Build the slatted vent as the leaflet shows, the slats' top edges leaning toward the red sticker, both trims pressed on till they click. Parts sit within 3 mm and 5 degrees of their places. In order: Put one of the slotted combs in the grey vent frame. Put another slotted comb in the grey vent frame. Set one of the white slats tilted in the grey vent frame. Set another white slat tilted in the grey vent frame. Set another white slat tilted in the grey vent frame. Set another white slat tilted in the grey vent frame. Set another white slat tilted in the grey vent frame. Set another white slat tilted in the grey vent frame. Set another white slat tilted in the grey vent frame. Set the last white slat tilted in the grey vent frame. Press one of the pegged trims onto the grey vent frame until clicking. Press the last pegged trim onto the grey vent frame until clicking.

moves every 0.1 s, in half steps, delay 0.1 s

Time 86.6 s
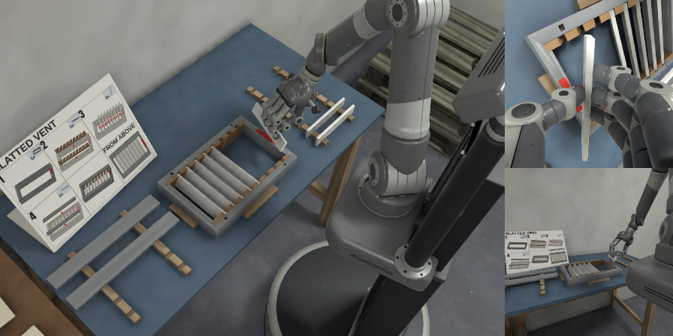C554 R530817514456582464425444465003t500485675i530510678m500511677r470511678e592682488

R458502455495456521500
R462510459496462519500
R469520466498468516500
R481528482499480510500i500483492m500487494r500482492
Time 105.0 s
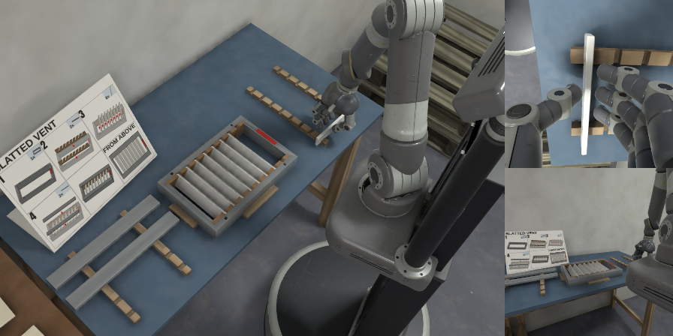C554 R578835536493600506426490566015t500480676i530518678m500518678r470518678e589681484

R500506500
hold
hold
Rt500504500i500497500m500496500r500497500
Ri500496500m500495500r500496500
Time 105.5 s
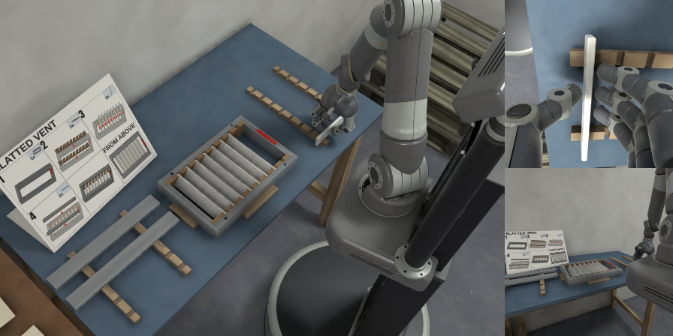C554 R578837536493600506426490566015t500480676i530518678m500518678r470518678e589681485

Rt500504500m500495500r500496500
Rt500504500i500496500m500495500r500496500
Rt500504500i500496500m500495500r500496500
Rt500499500i500496500m500500499r500496500
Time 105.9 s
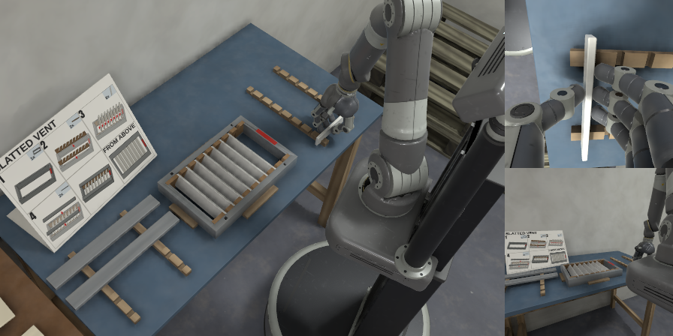C554 R578837536493600507426490566006t500483676i530514678m500513679r470514678e589681485

Rt500501499i500501500m500498499r500501500
Rt500512495i500496498m500493497r500496498
Rt500523490i500490496m500488496r500490496
Rt500530484i500485493m500483493r500485493
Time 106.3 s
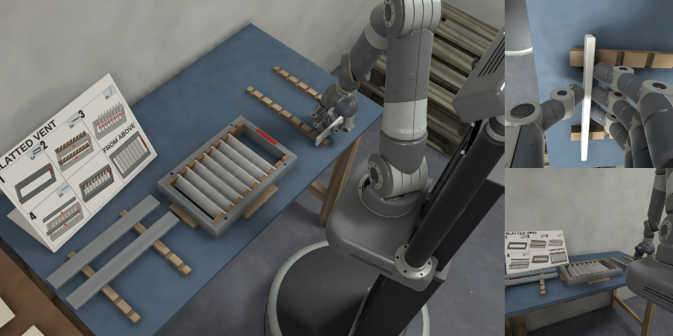C554 R578837536493600507426490566004t500484675i530513678m500512678r470513678e589681485

Rt500528485
hold
R500498500r500485494
R500486500
R500472500
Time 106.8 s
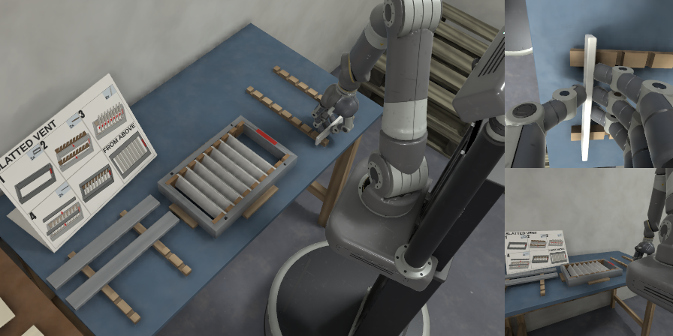C554 R578836536493600506426490566003t500486675i530512677m500512678r470512677e589681484

R500452498
R496436499500498502500
R485432494499484506500
R472438488498470512500
